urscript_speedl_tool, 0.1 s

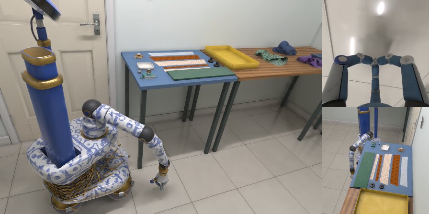R 129 1338 944, 0 100 -1, -7 1 100, 11, tips 0 -16 133, 11 7 132, -11 7 132. Base. Camera 1404, 5 56 83, 100 -10 0

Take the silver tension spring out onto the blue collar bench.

speedl(in_tool([-0.002, -0.005, -0.121, 0.00, 0.00, 0.00]), a=5)
rq_move(255)
set_thumb([0.000, 0.000, 0.000])
set_index([0.000, 0.000, 0.000])
set_middle([0.000, 0.000, 0.000])
set_base([0.000, 0.000, 0.00])
